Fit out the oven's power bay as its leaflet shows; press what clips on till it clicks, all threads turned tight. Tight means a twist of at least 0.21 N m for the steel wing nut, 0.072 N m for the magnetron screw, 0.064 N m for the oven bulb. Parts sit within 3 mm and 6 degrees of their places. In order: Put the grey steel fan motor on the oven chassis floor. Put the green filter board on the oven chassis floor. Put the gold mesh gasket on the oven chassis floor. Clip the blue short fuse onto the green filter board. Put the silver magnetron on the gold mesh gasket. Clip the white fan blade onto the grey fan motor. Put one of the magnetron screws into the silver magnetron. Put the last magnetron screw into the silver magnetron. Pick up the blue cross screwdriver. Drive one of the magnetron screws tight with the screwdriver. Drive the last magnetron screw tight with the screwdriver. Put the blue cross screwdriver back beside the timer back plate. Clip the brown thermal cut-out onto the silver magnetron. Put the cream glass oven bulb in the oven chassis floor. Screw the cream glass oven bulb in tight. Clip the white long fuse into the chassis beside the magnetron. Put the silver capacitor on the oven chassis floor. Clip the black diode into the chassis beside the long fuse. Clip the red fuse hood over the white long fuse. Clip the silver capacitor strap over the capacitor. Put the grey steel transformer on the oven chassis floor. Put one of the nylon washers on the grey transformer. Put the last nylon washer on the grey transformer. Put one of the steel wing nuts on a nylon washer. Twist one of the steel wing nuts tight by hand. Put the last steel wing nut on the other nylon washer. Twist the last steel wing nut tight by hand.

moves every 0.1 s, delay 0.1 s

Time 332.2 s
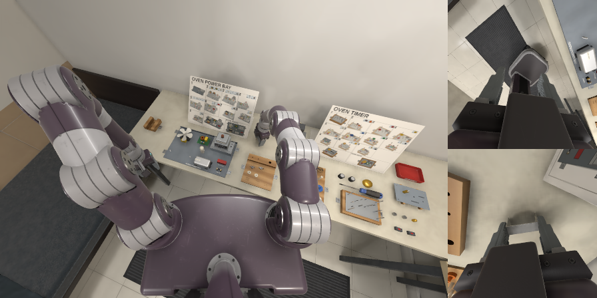C561 R559722387500600500477500597054e554616335 L419679320500600500588501548062e426555303

R499500497500500500490
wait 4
R498489497 L501501497
R496476497 L503501496501501499500
R494463497500501500500 L502501496
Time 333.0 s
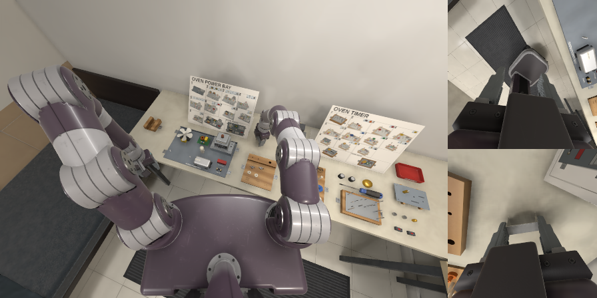C561 R559720386500600500477500597054e554614335 L420679319500600500588501548062e426555303

R491456495500502500500
R486453491499502500500 L498501498500500500500
R480455486499503500500
R471466478499506500500 L499502499
